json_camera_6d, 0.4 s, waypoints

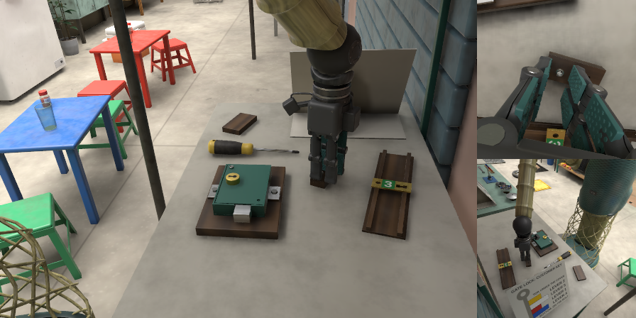R 170 17 793, 7 85 52, 54 -47 70, 24. Camera 1276, -8 -85 -52
{"arm": {"position": [0.170, 0.017, 0.793], "rotation": [-0.837, -0.235, 0.494, 0.543, -0.468, 0.697], "gripper": 0.024}}

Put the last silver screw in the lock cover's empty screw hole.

{"arm": {"position": [0.170, 0.017, 0.793], "rotation": [-0.837, -0.235, 0.494, 0.543, -0.468, 0.697], "gripper": 0.000}}
